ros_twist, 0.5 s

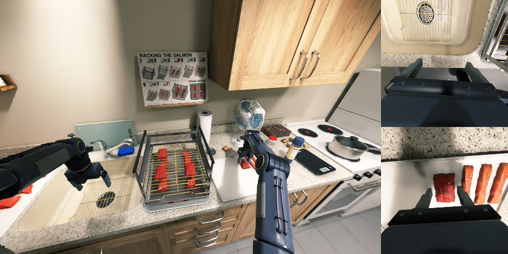R 628 -469 211, 0 0 -100, 9 -100 0, 63. L 462 368 359, 0 0 -100, 0 -100 0, 110. Base. Head -8 32. Camera 63 -13 887, 84 -12 -53, -14 -99 0

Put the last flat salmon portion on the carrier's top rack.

right_twist: {linear: {x: 0.000, y: 0.000, z: -0.030}, angular: {x: 0.00, y: 0.00, z: 0.00}}
right_gripper: {position: 0.063}
left_twist: {linear: {x: 0.000, y: 0.000, z: 0.000}, angular: {x: 0.00, y: 0.00, z: 0.00}}
left_gripper: {position: 0.110}
cmd_vel: {linear: {x: 0.000, y: 0.000}, angular: {z: 0.000}}
head: {pan: 0.00, tilt: 0.00}
